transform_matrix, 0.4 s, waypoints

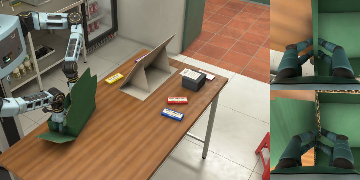R 437 -150 824, 1 1 -100, -1 100 1, 0, tips 18 4 125, 19 17 128, -19 8 125, -19 -6 124. L 427 95 826, 18 -1 -98, -5 -100 0, 4, tips 19 11 129, 19 -9 129, -19 -8 128, -19 13 128. Base. Camera 1140 -1170 1984, -23 76 -61, 96 29 0
right matrix: -1.000 -0.012 0.005 0.437 -0.012 1.000 0.007 -0.150 -0.006 0.007 -1.000 0.824; gripper: 0.000; thumb: 0.018 0.004 0.125; index: 0.019 0.017 0.128; middle: -0.019 0.008 0.125; ring: -0.019 -0.006 0.124
left matrix: 0.983 -0.053 0.178 0.427 -0.052 -0.999 -0.009 0.095 0.178 0.000 -0.984 0.826; gripper: 0.004; thumb: 0.019 0.011 0.129; index: 0.019 -0.009 0.129; middle: -0.019 -0.008 0.128; ring: -0.019 0.013 0.128
base: 0.000 0.000 0.000

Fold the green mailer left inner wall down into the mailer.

right matrix: -1.000 -0.013 -0.001 0.438 -0.013 1.000 0.003 -0.151 0.000 0.003 -1.000 0.820; thumb: 0.019 0.020 0.112; index: 0.019 -0.002 0.121; middle: -0.019 -0.008 0.116; ring: -0.019 0.008 0.116
left matrix: 0.983 -0.049 0.175 0.429 -0.048 -0.999 -0.009 0.094 0.175 0.000 -0.985 0.817; gripper: 0.000; thumb: 0.019 0.008 0.128; middle: -0.019 -0.006 0.128; ring: -0.019 0.015 0.128
